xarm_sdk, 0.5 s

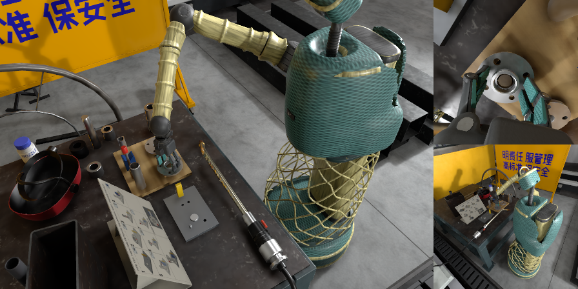R 731 -142 57, 0 0 -100, 59 -80 0, 72. Base. Camera 852 954 1226, -22 -67 -71, -93 37 -6
arm.set_servo_cartesian([730.9, -142.3, 56.9, 179.9, 0.1, 36.4])
arm.set_gripper_position(545)
base.move(0.0, 0.0, 0.0)

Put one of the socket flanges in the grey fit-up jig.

arm.set_servo_cartesian([731.1, -142.6, 62.5, 179.8, 0.2, 36.5])
arm.set_gripper_position(355)
